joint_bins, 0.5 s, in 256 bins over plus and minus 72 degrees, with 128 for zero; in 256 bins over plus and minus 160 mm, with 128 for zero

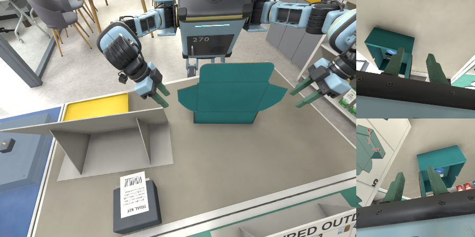R joints 134 28 -87 49 -61 93 -64, 662 -198 159, -2 48 -88, -100 0 3, 46. L joints 138 30 -96 45 -55 94 -71, 664 249 156, -3 -46 -89, 100 0 -4, 46. Torso joints 323. Base. Camera 1088 -102 587, -61 -8 -78, -5 100 -7

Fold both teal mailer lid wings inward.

128 125 128 129 128 127 132 107 128 127 129 131 128 126 133 106 128 128 128 128
